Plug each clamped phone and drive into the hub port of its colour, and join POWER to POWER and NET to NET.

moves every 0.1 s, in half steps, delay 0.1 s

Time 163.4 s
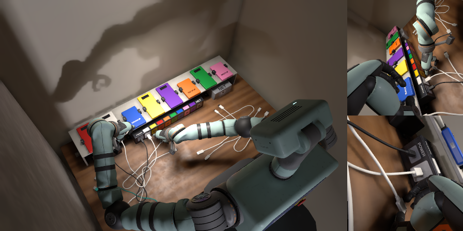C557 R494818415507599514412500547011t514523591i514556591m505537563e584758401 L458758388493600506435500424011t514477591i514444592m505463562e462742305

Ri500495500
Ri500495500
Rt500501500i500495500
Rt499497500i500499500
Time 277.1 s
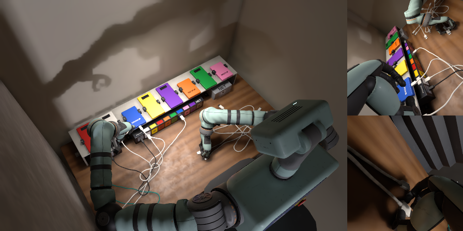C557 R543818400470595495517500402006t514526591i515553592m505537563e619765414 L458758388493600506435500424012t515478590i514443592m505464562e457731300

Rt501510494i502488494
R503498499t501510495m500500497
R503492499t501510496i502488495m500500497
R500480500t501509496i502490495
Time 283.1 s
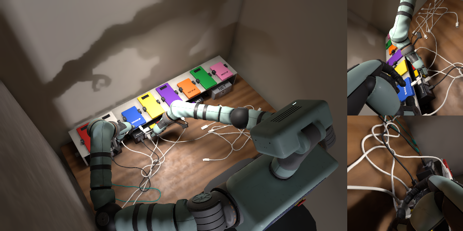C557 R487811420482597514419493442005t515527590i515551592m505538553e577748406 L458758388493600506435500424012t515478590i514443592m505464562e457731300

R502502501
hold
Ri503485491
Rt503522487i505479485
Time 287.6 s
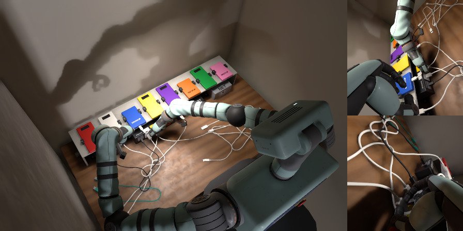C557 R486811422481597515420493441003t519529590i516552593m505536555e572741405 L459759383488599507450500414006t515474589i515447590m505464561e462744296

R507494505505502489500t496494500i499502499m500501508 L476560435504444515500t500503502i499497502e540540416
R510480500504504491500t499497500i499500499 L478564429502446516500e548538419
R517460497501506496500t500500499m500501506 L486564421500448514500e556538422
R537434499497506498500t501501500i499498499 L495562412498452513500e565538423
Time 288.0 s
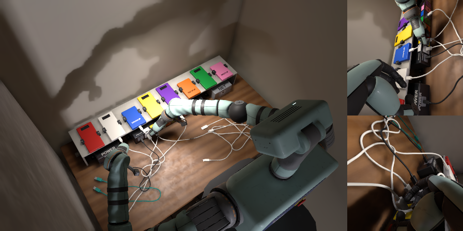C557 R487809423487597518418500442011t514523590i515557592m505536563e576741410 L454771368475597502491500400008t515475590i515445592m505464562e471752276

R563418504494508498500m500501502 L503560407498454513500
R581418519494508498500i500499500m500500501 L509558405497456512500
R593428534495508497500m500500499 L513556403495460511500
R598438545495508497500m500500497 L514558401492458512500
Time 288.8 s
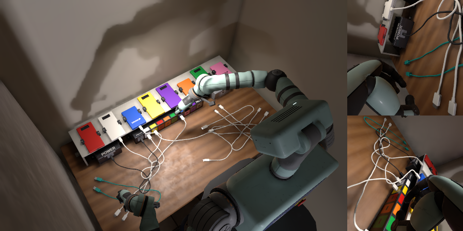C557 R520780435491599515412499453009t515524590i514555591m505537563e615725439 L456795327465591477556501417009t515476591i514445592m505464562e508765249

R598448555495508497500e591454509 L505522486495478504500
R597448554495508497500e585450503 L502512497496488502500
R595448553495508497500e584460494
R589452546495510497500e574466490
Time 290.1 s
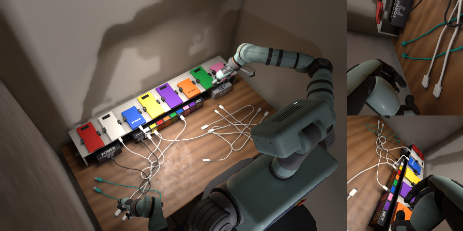C557 R560757458497600509406500467009t515524590i514555591m505537563e650708438 L457800321467588467571500429009t515476591i514445592m505464562e516770252

L496560502499504502500
L496568502
L499564502500502500500
L500548500500502500500
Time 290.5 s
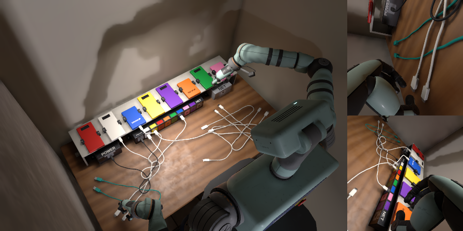C557 R560757458497600509406500467009t515524590i514555591m505537563e650708438 L456810322465588466570500428009t515476591i514445592m505464562e517770252

L500532500500502500500
L502520501
L501512498
hold
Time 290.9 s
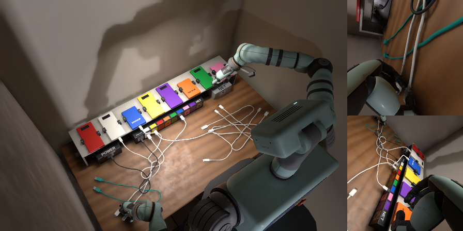C557 R560757458497600509406500467009t515524590i514555591m505537563e650708438 L456818322465588467569500427009t515476591i514445592m505464562e517771253

hold
Lt500497500i500503500
Lt500495500i501505500
hold
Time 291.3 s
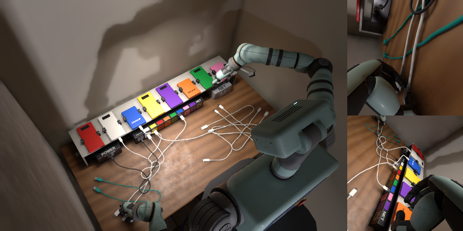C557 R560757458497600509406500467009t515524590i514555591m505537563e650708438 L456818322465588467569500427008t514475590i515445591m505464562e517771252

Li500505500
Li500505500
Lt501499498i501504498
Lt501494496i501507496m500500498
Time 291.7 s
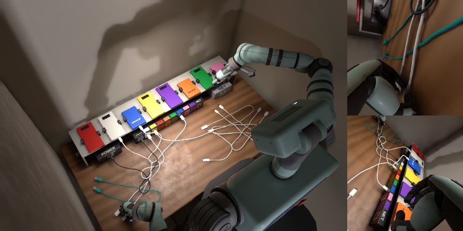C557 R560757458497600509406500467009t515524590i514555591m505537563e650708438 L456818322465588467569500427003t514472591i515449592m505464562e517771252

Lt502490494i502510494m500500497
hold
L501498498t502488494i502511495m500500497
L500492500
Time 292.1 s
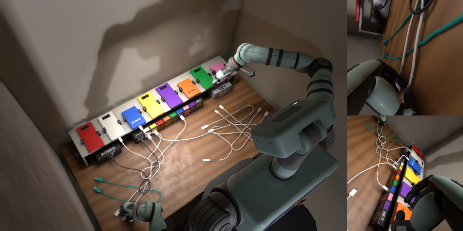C557 R560757458497600509406500467009t515524590i514555591m505537563e650708438 L456818322465588467569500427002t514472590i515450590m505464559e517771252

L498480499t502490495i502509496m500500497
L499472497t501494497i501506498
L501482498t501495498i501504499m500500497
hold
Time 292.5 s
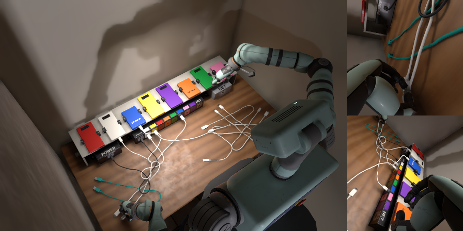C557 R560757458497600509406500467009t515524590i514555591m505537563e650708438 L456814322465588467569500427002t515472590i516451591m505464556e517770252

Lm500500498
Lt501494498i501506498m500499498
hold
hold
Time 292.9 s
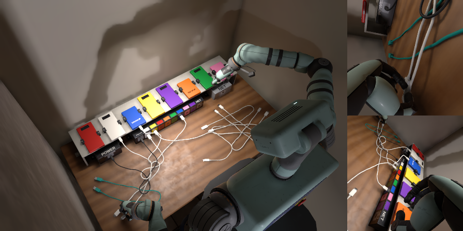C557 R560757458497600509406500467009t515524590i514555591m505537563e650708438 L456813322465588467569500427002t515472590i516451592m505463553e517770252

Le527514514
Le556530531
Lt501493497i500506497e567534541
Lt501491496i500507496e567530548
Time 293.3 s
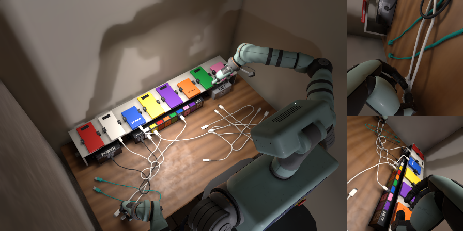C557 R560757458497600509406500467009t515524590i514555591m505537563e650708438 L456814322466588467569500427002t515472591i516451592m505463553e523773255

Lt501490495i501508495e563526553
Lt502488493i502510494e547516542
Lt502487493i503511494
Lt501490495i501509496
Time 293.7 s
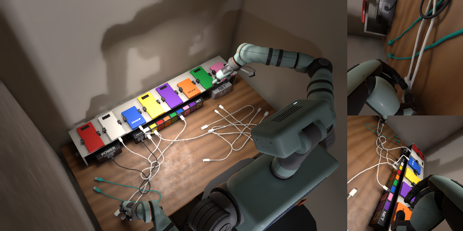C557 R560757458497600509406500467009t515524590i514555591m505537563e650708438 L456813322465588467569500427002t515472591i516451592m505463553e536779265

Lt501494497i499505497
R501502498 Li495505496
Li499506497
hold
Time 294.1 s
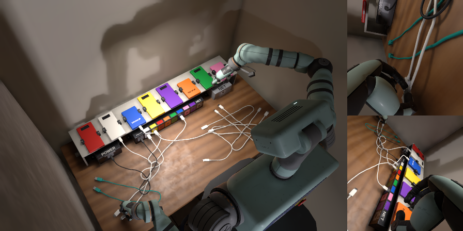C557 R560757458497600509406500467009t515524590i514555591m505537563e650708438 L456813322465588467569500427002t515472590i516451592m505463553e536779266

L500498500500502500500
L502482501500508500500e482494480
L498466506500518500500e468486466
L494450520500536500500e444480457
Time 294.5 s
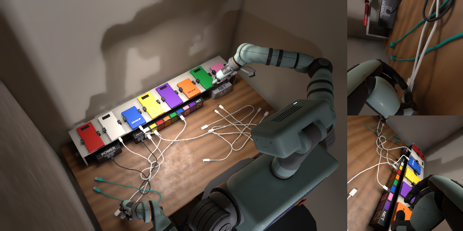C557 R560758458497600509406500467009t515524590i514555591m505537563e650708438 L456810322464588468565500424002t515472590i515451592m505463553e534778264

L488442535500552500500
L483454554501560498500t501493497i501506497
L479470566501564498500t501491496i501507496
L476482574501564498500i502508495
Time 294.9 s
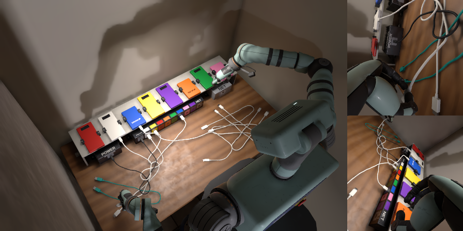C557 R560757458497600509406500467009t515524590i514555591m505537563e650708438 L453799333454588485531499405002t515472590i515451592m505463553e517773255

L475488575501564498500t501489494i502510494
L475490575501564498500t501488494i502511494e389446521
L474490577501564498500t502486493i502512493e396446536
L474488577501564498500e403448550
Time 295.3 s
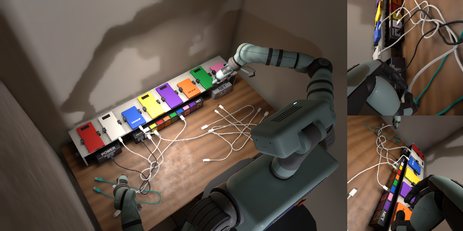C557 R560757458497600509406500467009t515524590i514555591m505537563e650708438 L447796350453588507482499402002t515472590i515451592m505463553e492762256

L473488576501564498500e417460565
L469492578501562498500t502487493e433474585
L466494578501560498500e447486599
L465496576501554498500
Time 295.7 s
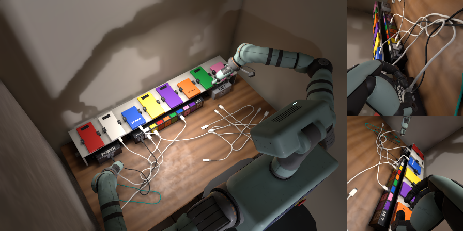C557 R560757458497600509406500467009t515524590i514555591m505537563e650708438 L441794368462588528439499421001t515471590i518451592m505463553e474753271

L468500568501544498500
L476500546502530501500
L486502524502518501500
L494500508t502489494i499511493
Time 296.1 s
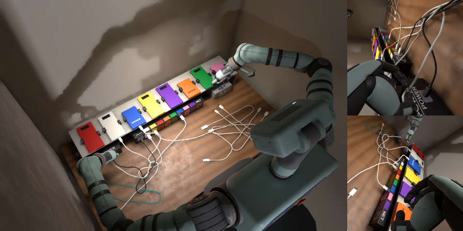C557 R560758458497600509406500467009t515524590i514555591m505537563e650708438 L435794381473588538418500442001t515471590i518451592m505463553e467752293

L499500502t502493497i498507496
Lt502495497i498506496
hold
Li501506497
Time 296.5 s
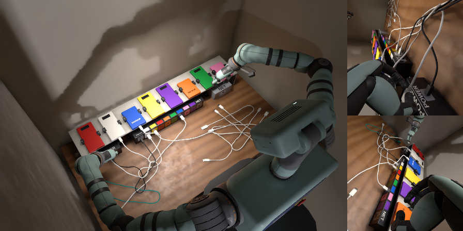C557 R560757458497600509406500467009t515524590i514555591m505537563e650708438 L434794382473588539417500444002t516472591i515451592m505463553e467751296

hold
hold
hold
hold
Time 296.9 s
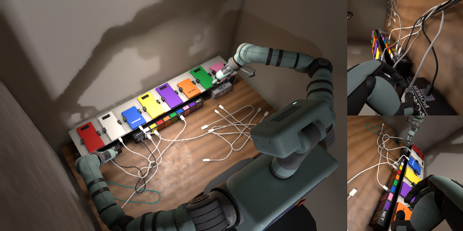C557 R560757458497600509406500467009t515524590i514555591m505537563e650708438 L434794382473588539417500444002t516472590i516451591m505463553e467751296

hold
hold
L505500493 B502500500
L508500488 B506500500
L510502485 B509500500
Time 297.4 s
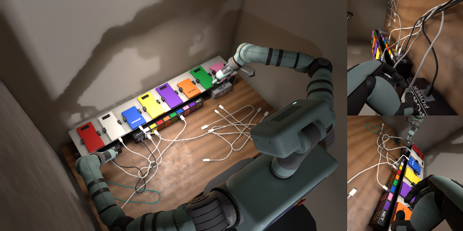C557 R560757458497600509406500467009t515524590i514555591m505537563e650708438 L435794382473588539417500444002t516472590i516451591m505463553e467751295

L510504485 B510500500
L511502483 B511500500
L511500483 B510500500
L509502487 B506500500
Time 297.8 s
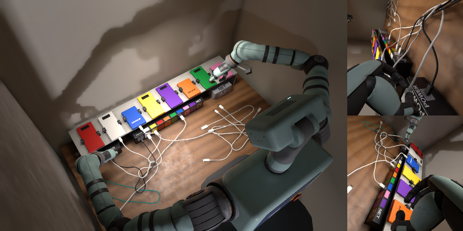C557 R557758462497600508406500467009t515524590i514555591m505537563e647708442 L434794382473588539418500443002t516472590i516451591m505463553e465752294

L505500493
hold
hold
hold
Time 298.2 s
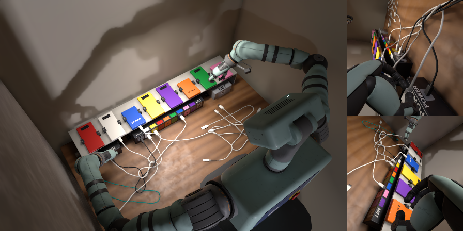C557 R557757463497600509406500467009t515524590i514555591m505537563e647708443 L434794382473588539417500444002t516472590i516451591m505463553e464752294

hold
hold
hold
hold
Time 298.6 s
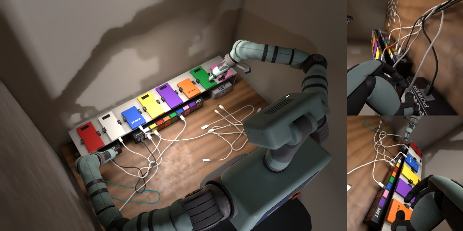C557 R557758463497600509406500467009t515524590i514555591m505537563e646708443 L434794382473588539417500444002t516472590i516451591m505463553e464752294

hold
hold
hold
L484500499497502498500
L466498501495504494500
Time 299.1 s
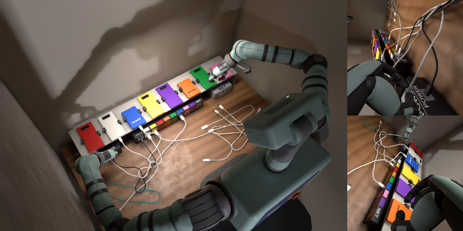C557 R557757463497600509406500467009t515524590i514555591m505537563e646708443 L434794382474588539417500444002t516472590i516451592m505463553e464752294

L463498504493504493500
L470498509495504494500t500493497
L482500509496504495500t500494498
L494500505497502498500
